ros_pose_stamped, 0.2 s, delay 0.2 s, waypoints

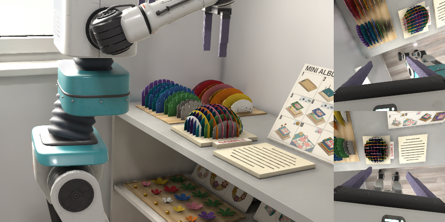R 439 39 326, 0 0 -100, 0 -100 0, 128. L 302 395 377, 0 0 -100, 0 -100 0, 128. Base. Camera -235 -1623 573, 29 92 -25, 96 -29 4
right_pose: {position: {x: 0.4389, y: 0.0390, z: 0.3257}, orientation: {x: -1.000, y: 0.000, z: 0.000, w: 0.001}}
right_gripper: {position: 0.1280}
left_pose: {position: {x: 0.3022, y: 0.3954, z: 0.3765}, orientation: {x: -1.000, y: 0.000, z: -0.001, w: 0.000}}
left_gripper: {position: 0.1280}
base: {forward: 0.0000, left: 0.0000, turn_left: 0.000}

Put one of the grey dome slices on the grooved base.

right_pose: {position: {x: 0.4389, y: 0.0392, z: 0.3260}, orientation: {x: -1.000, y: 0.000, z: 0.000, w: 0.000}}
left_pose: {position: {x: 0.3024, y: 0.3955, z: 0.3768}, orientation: {x: -1.000, y: 0.000, z: 0.000, w: 0.000}}
base: {forward: 0.0153, left: -0.0006, turn_left: -0.057}
